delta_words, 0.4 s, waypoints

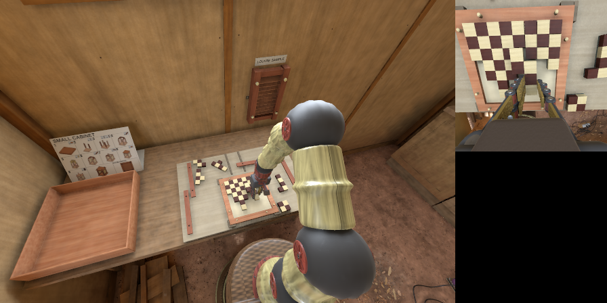R 160 888 425, -1 100 -1, 96 1 26, 26. Base. Camera 970, 0 77 63, 100 0 0

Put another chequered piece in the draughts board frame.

R right 2 down 8 away 2 tipaway 0 close 9 B500499500
